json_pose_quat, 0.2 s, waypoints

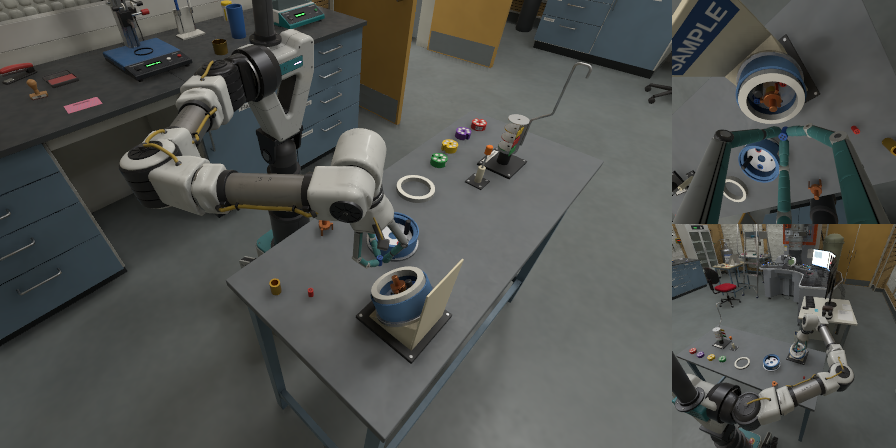R 594 -256 151, 6 23 -97, -91 -39 -15, 10, tips 0 -11 199, 9 5 199, -10 6 199. Base. Camera 855 -701 767, -46 53 -71, 76 65 0
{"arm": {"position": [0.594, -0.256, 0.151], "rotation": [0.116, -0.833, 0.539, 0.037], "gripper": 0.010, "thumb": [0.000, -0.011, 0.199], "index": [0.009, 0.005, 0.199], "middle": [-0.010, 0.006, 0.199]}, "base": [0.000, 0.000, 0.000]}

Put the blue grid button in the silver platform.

{"arm": {"position": [0.576, -0.217, 0.144], "rotation": [0.105, -0.885, 0.450, 0.056], "gripper": 0.000, "thumb": [0.000, -0.004, 0.197], "index": [-0.001, 0.000, 0.195], "middle": [-0.001, 0.000, 0.195]}}
